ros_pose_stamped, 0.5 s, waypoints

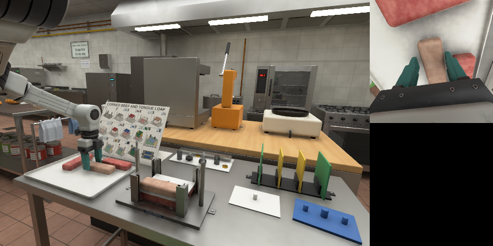R 686 334 31, 0 0 -100, 99 10 0, 56. Base. Camera 159 -352 400, 88 41 -22, 43 -90 3
pose: {position: {x: 0.6858, y: 0.3340, z: 0.0311}, orientation: {x: -0.671, y: -0.742, z: 0.003, w: 0.000}}
gripper: {position: 0.0563}
base: {forward: 0.0000, left: 0.0000, turn_left: 0.000}

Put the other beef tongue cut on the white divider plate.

pose: {position: {x: 0.6862, y: 0.3344, z: 0.0289}, orientation: {x: -0.671, y: -0.742, z: -0.001, w: 0.001}}
gripper: {position: 0.0323}
